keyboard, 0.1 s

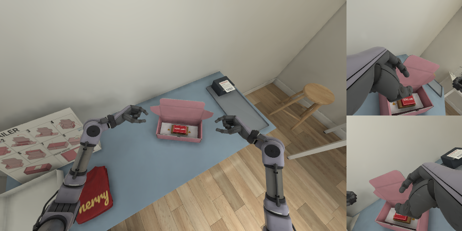R 216 560 268, -94 34 8, 7 -3 100, 14, tips 15 24 124, 22 63 125, 5 43 74, -11 40 66, -27 38 59. L -143 560 312, 93 35 -13, -15 3 -99, 11, tips 15 -28 124, 22 -63 125, 5 -44 74, -11 -40 66, -27 -37 59. Base. Camera 794, 0 87 50, 100 0 0

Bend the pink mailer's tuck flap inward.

R> a1 r3 w10 e1 j1 x1 thumb 0 4 0 index 0 -4 -1 L> d2 r3 w9 z3
